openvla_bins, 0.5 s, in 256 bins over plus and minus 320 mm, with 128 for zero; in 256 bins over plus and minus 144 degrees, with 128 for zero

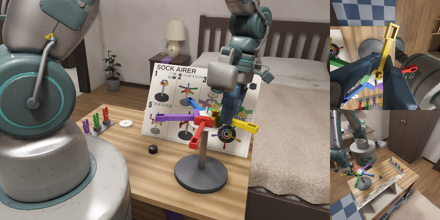R 165 25 660, -16 95 26, -61 11 -78, 11. Camera 543, 1 -90 -44

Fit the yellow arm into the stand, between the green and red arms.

128 133 130 128 128 128 0
